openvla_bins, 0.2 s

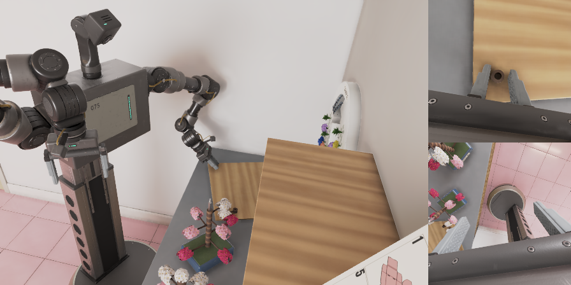R -342 84 847, -5 84 54, -96 11 -26, 110. L 12 121 1766, 63 69 35, -12 53 -84, 31. Base. Camera 1086, 5 -84 -54

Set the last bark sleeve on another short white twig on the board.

128 128 128 128 128 128 255 128 128 128 128 128 128 41 128 128 128
